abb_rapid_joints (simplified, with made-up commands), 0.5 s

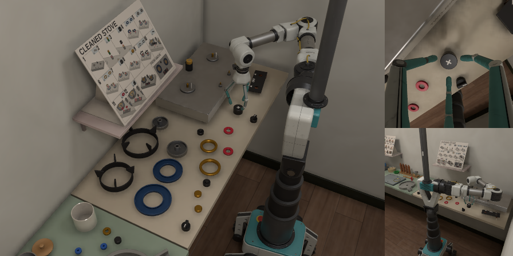R joints 83 86 -86 129 -94 86 33, 323 -320 59, 0 0 -100, -98 -17 0, 65, tips 0 -39 200, 33 19 199, -34 19 199. Torso joints 371. Base. Camera 27 1229 1434, 23 -67 -70, -94 -33 0
MoveAbsJ [82.6,86.1,-86.0,129.3,-93.8,86.5,33.3], v10, fine, tool0;
g_MoveTo 64.6;
Set_thumb [0.0,-38.9,199.9];
Set_index [33.3,19.3,199.4];
Set_middle [-33.6,19.2,199.3];
Set_torso [370.9];
Set_base [0.0,0.0,0.0];

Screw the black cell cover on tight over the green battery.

MoveAbsJ [81.0,85.7,-87.0,128.9,-95.6,84.6,33.4], v20, fine, tool0;
g_MoveTo 65.0;
Set_index [33.3,19.2,199.4];
Set_middle [-33.9,19.3,199.3];
